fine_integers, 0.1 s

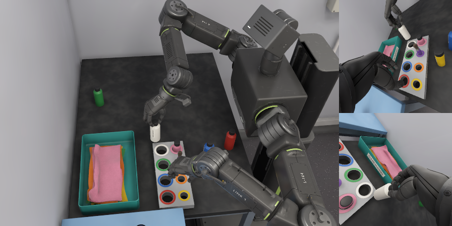R 439 11 150, 0 -1 -100, 95 31 0, 16, tips 13 24 105, 18 52 105, 4 53 106, -11 46 103, -24 48 92. L 366 251 152, 0 0 -100, -70 72 0, 32, tips 12 -17 104, 18 -61 105, 3 -62 105, -11 -62 102, -23 -64 92. Base. Camera 509 853 1107, -10 -68 -73, -99 12 3
43864,1102,15020,18410,25352,-60,1569,1273,2421,10455,1789,5200,10549,376,5299,10591,-1078,4627,10250,-2354,4778,9179,36646,25096,15171,-11827,29093,-53,3231,1245,-1675,10445,1799,-6149,10523,344,-6183,10520,-1087,-6235,10209,-2300,-6365,9214,0,0,0

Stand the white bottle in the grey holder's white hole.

42715,3595,14759,18230,25566,16,62,1397,3951,10019,1761,4238,10249,394,4701,10341,-1079,4695,10250,-2339,4843,9179,36641,25080,15176,-11826,29093,-63,3267,1241,-1682,10445,1796,-6153,10521,349,-6157,10519,-1085,-6167,10206,-2351,-6349,9207,-5,-10,5
